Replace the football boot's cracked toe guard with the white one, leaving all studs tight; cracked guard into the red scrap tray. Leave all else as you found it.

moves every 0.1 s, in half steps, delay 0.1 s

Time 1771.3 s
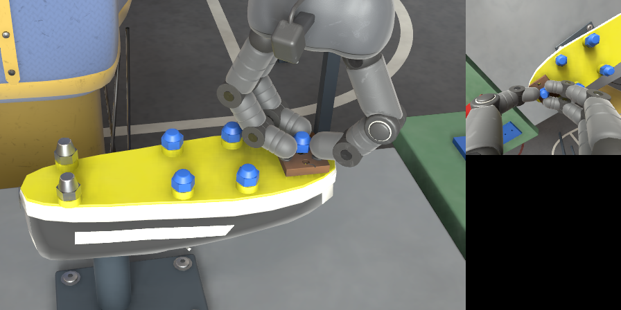C538 R520597381500600500410500545005t500483658i515511660m485511660e417464396

R500498503500496500500t500503499i500497499m500498499
R500496503t500499500i500499500m500499500
R500496503500498500500t500497500i500501500m500501500
Rt500496500i500503500m500502500
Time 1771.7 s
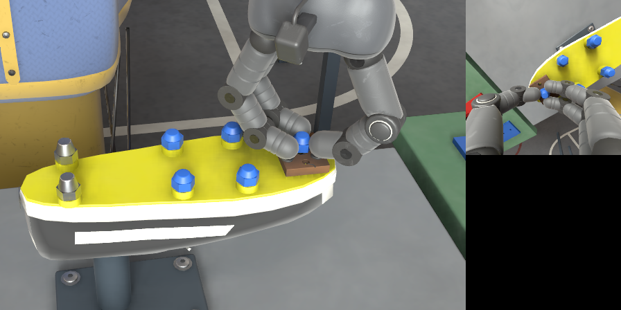C538 R521597381500600500410500543006t500483658i515511661m485511660e417463396

Rt500496500i500504500m500504500
Rt500495500i500505500m500505500
Ri500509499m500509500
Rt500499500i500507499m500506500
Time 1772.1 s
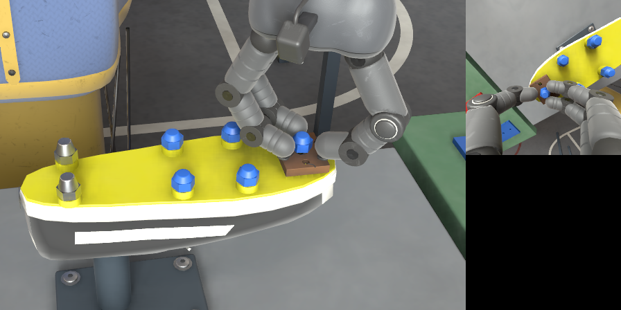C538 R521597381500600500409500542015t500478658i515515661m485516660e417463396

Ri500504500
Ri500501500
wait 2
R500498500500504500500
R498500499500506500500t500504500i500496500m500495500
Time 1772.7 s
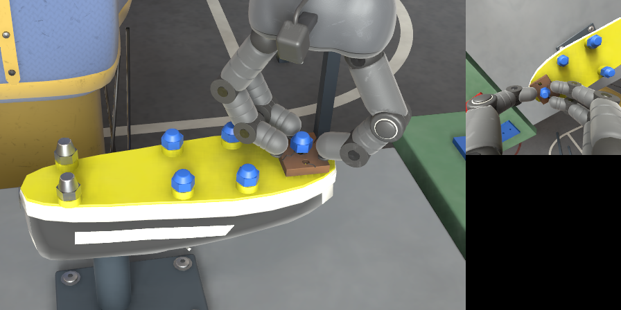C538 R521597381500600500409500542021t500478658i515521660m485521660e417463396

Rt500505500i500495500
R499498502500502500500i500495500m500495499
Rt500503500i500495500m500495500
R500498503t500503500i500495500m500495500
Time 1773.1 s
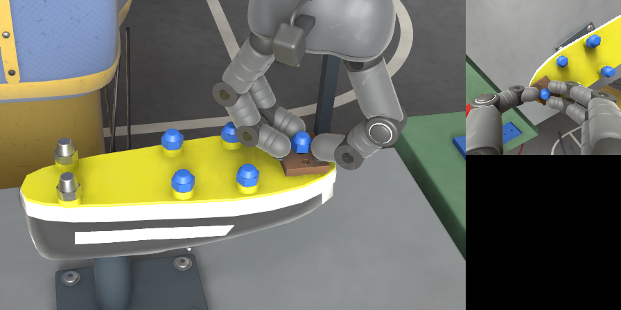C538 R520597380500600500411500545012t500482658i515517660m485516660e416464396

Rt500503500i500495500m500495500
Rt500499500i500495500m500494499
Ri500495500m500494499
Rt500500499i500500499m500499499
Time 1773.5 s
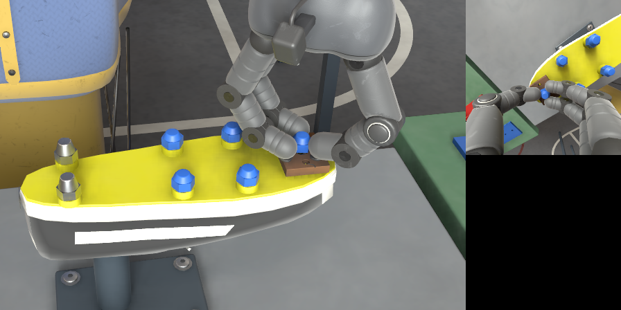C538 R521597380500600500411500545006t500484659i515511660m485512661e416464396

R502498501498496499500t500503499i500500499m500499499
Rt500505498i500499498m500497498
R500498503500496500500m500497498
Rt500500499i500499500m500499500
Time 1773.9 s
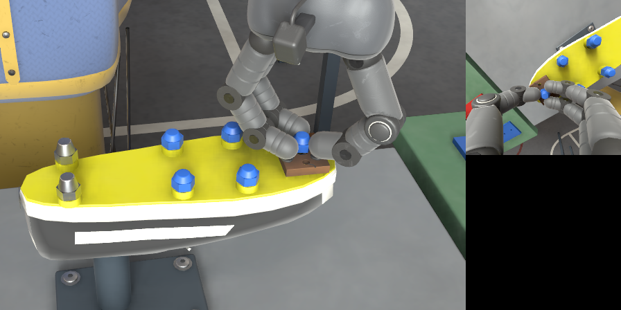C538 R521597381500600500410501544004t500485658i515511660m485512661e416464396

Rt500497500i500501500m500501500
Rt500496500i500502500m500502500
Rt500495500i500504500m500504500
Rt500495500i500505500m500505500
